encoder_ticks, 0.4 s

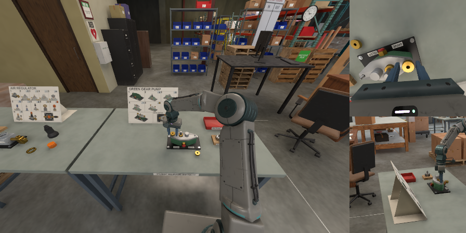R joints 5 40 44 91 -32 63 57, 560 228 91, 1 -2 -100, 15 99 -2, 41. Torso joints 483. Camera 10 159 649, 80 8 -60, 10 -99 0
2101,2499,2554,3081,1686,2760,2694,41,483

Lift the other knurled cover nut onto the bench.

2055,2472,2478,3082,1743,2740,3018,25,483
